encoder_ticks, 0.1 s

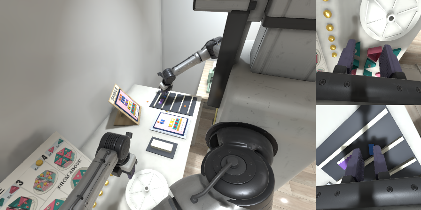R joints 55 71 -89 99 51 -54 68, 462 -485 60, 27 -18 -95, -42 -91 5, 20. L joints 71 52 -92 133 69 -85 -4, 354 193 184, 0 0 -100, -100 -6 0, 44. Torso joints 587. Base. Camera 111 383 763, 32 -67 -67, -92 -40 -4
2679,2856,1030,3172,2631,1428,2822,20,2853,2638,997,3561,2837,1076,2000,44,587,0,0,2048

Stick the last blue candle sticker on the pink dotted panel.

2669,2861,1040,3149,2611,1476,2855,20,2853,2638,997,3561,2837,1076,2000,44,587,0,0,2048
